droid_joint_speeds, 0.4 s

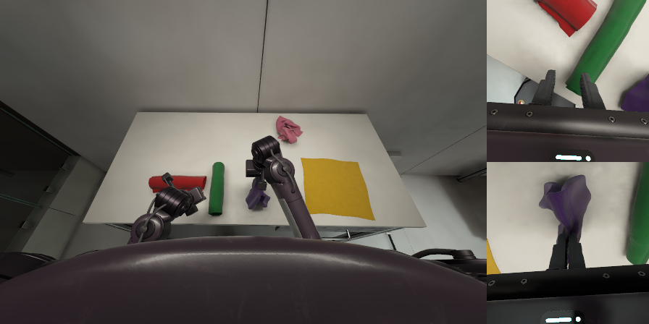R joints 0 -3 -22 108 -8 -109 30, 411 -63 1038, 0 0 -100, 0 100 0, 2. L joints -34 19 -11 134 -8 -78 59, 334 185 1021, 34 0 -94, 47 -87 17, 34. Torso joints 945. Base. Head 0 58. Camera 122 1 1642, 53 0 -85, 0 -100 0

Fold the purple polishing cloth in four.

[0.00, 0.00, 0.00, 0.02, 0.00, -0.02, -0.01, 0.97, 0.00, 0.00, 0.00, 0.00, 0.00, 0.00, 0.00, 0.69, 0.000, 0.000, 0.000, 0.000, 0.00, 0.00]
